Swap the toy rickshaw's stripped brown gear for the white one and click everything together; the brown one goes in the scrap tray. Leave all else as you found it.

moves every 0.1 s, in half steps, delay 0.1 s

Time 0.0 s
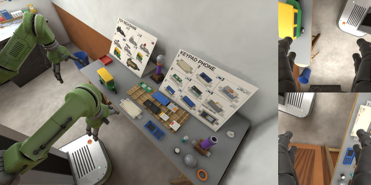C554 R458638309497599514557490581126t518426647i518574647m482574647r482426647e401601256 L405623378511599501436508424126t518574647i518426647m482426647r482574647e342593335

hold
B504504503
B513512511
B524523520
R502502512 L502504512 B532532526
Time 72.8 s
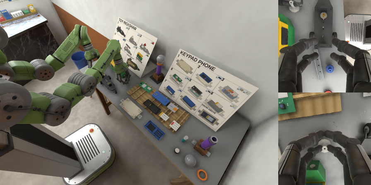C554 R472673402518595476421500439000t518493646i518506646m482511648r482488647e433612344 L428657415526591467422500438027t518521646i518479646m482479646r482521646e362623380

R500500496
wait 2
R500498498i500498499m500493497r500507498 Lt500504500i500496500m500496500r500504500
Rt500492501i500507501m500502499r500498499 Lt500507500i500493500m500493500r500508500
Rt500475502i500525502m500520500r500480500
R500496496t500467501i500536501m500532499r500469499 L502496496m500496500r500504500
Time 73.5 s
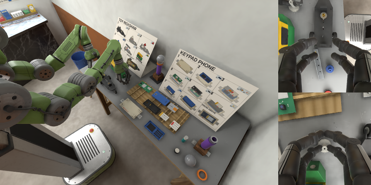C554 R473673401518595476421500439000t518491646i518507646m482512647r482488647e433612344 L428657415526591467422500438034t518525646i518475646m482476646r482524646e362623380

R500478492502500502500t500472500i500531500m500529500r500471500 L514486494500504500500
R500456484504500504500t500485499m500518499 L530476488500508500500
R500440462512500510500 L556478480502514500500
R500438436520500516500 L582486472502520500500
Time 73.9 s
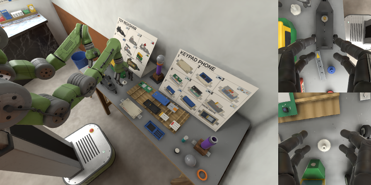C554 R473669400517596478421500439070t518457647i518542647m482542647r482457647e433612342 L431655414525591466420500440040t518528646i518472646m482472646r482528646e364622382

R502450418526500522500 L596494466500524500500
R502466412526500524500 L600500464500524500500
R502480412526498524500 L600508466500522498500
R502488412526498524500 L596516468500522498500
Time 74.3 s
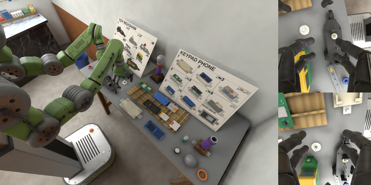C554 R472659386505600495421501439074t518455647i518545647m482545647r482455647e432615324 L449654408519591463411499454041t518528646i518472646m482472646r482528646e378620388

R500494412528498524500 L588532472500522498500
R500498414526498524500 L576544476500518496500
R500500426522498522500 L548548484500510496500
R500500444518500516500 L522542492500504496500
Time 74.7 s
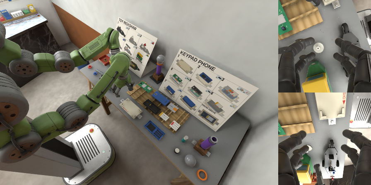C554 R472657369488598516422501438074t518455647i518545647m482545647r482455647e428620306 L468660402512591460405499468041t518528646i518472646m482472646r482528646e393618391

R498500468510500510500 L504526498
L498508500502500498500
hold
hold
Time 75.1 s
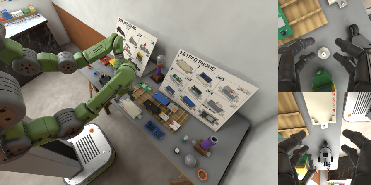C554 R472657361481595525422500438074t518455647i518545647m482545647r482455647e426621301 L471666401512591459405500470041t518528646i518472646m482472646r482528646e395620391

hold
hold
R496498500
hold
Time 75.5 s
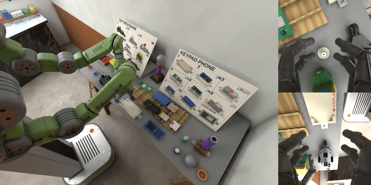C554 R472657361481595524422500437074t518455647i518545647m482545647r482455647e426621301 L471666401512591460405500470041t518528646i518472646m482472646r482528646e395620391

hold
R498500500
hold
hold
R494498502t500505500i500495500m500495500r500505500 L500506500t500496500i500504500m500505500r500495500e506512502
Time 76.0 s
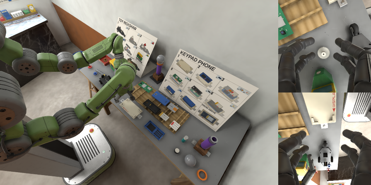C554 R472657362481595524422500437074t518455647i518545647m482545647r482455647e426621301 L471666401512591460405500470041t518528646i518472646m482472646r482528646e395620391

R490498508 L500512502e506514502
R484500516t500505500i500495500m500495500r500505500 L500520500t500496500i500504500m500505500e502510502
R482500522t500505500i500495500m500495500r500505500 L500522500t500496500i500504500m500505500r500496500
R476506528t500505500i500495500m500495500r500505500 L498524500t500496500i500504500m500505500r500496500
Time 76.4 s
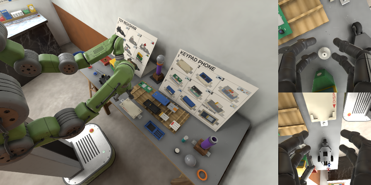C554 R470657364481595524422500438064t518460647i518540647m482540647r482460647e426623302 L472669401512591460405500470032t518524646i518476646m482477646r482524646e396622391

R472508532t500505500i500495500m500495500r500505500 L498518500t500496500i500504500m500505500r500496500
R468514534t500505500i500495500m500495500r500505500 Lt500496500i500504500m500505500r500496500
R468520534t500505500i500495500m500495500r500505500 Lt500496500i500504500m500505500r500496500
R472528532t500505500i500495500m500495500r500505500 Lt500496500i500504500m500505500r500496500
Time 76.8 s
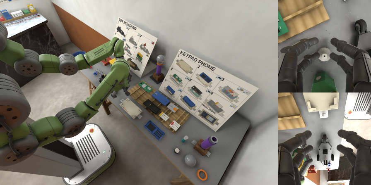C554 R465660371481595524422500437051t518467647i518534647m482535647r482466647e426625304 L472673401512591460405500470022t518519646i518480646m482483647r482519646e395623391

R476536526t500505500i500495500m500495500r500505500 Lt500496500i500504500m500505500r500496500
R482540520t500505500i500495500m500495500r500506500 Lt500496500i500504500m500505500r500496500
R486540514t500505500i500495500m500495500r500506500 Lt500496500i500504500m500505500r500496500
R492536508t500505500i500495500m500495500r500506500 Lt500496500i500504500m500505500r500495500
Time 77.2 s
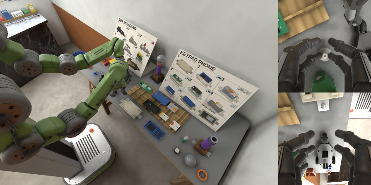C554 R460668376480595523422499437039t518473647i518528647m482529647r482472647e425629305 L471673401513591460405500470012t518513646i518485646m482488647r482515647e395623391

R496532502502500498500t500505500i500495500m500495500r500506500 Lt500496501i500504501m500500499r500501500
R498522500t500505500i500495500m500495500r500506500 Lt500496500i500504500m500500499r500501499
R498514498t500505500i500495500m500495500r500506500 L498496498t500496500i500505500r500500499
R498506500t500505500i500495500m500495500r500506500 L498488498t500495500i500506500
